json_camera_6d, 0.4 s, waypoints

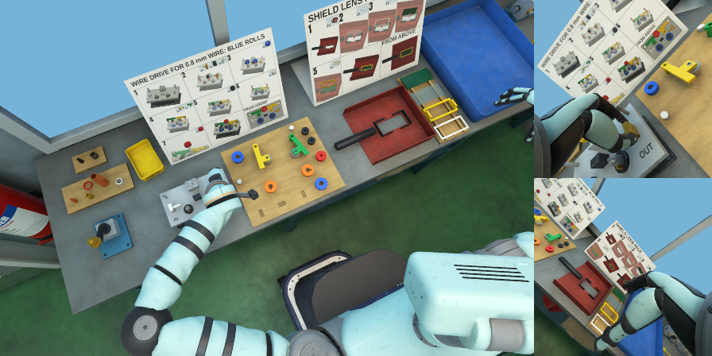R 542 -128 692, 0 30 95, -42 -87 28, 81, tips 13 -10 103, 18 89 104, 3 89 105. L -132 22 915, 0 31 95, 42 86 -28, 9, tips 13 -25 104, 13 -54 105, 6 -38 53. Base. Camera 966, 0 -31 -95
{"right": {"position": [0.542, -0.128, 0.692], "rotation": [-0.909, 0.397, -0.129, -0.417, -0.866, 0.276], "gripper": 0.081, "thumb": [0.013, -0.010, 0.103], "index": [0.018, 0.089, 0.104], "middle": [0.003, 0.089, 0.105]}, "left": {"position": [-0.132, 0.022, 0.915], "rotation": [0.906, -0.401, 0.134, 0.423, 0.863, -0.278], "gripper": 0.009, "thumb": [0.013, -0.025, 0.104], "index": [0.013, -0.054, 0.105], "middle": [0.006, -0.038, 0.053]}, "base": [0.000, 0.000, 0.000]}

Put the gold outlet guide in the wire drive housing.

{"right": {"position": [0.542, -0.128, 0.692], "rotation": [-0.909, 0.397, -0.129, -0.417, -0.866, 0.276], "gripper": 0.081, "thumb": [0.013, -0.010, 0.103], "index": [0.018, 0.089, 0.104], "middle": [0.003, 0.089, 0.105]}, "left": {"position": [-0.132, 0.022, 0.916], "rotation": [0.906, -0.401, 0.134, 0.423, 0.862, -0.278], "gripper": 0.013, "thumb": [0.013, -0.022, 0.104], "index": [0.013, -0.056, 0.105], "middle": [0.006, -0.038, 0.053]}, "base": [0.000, 0.000, 0.000]}
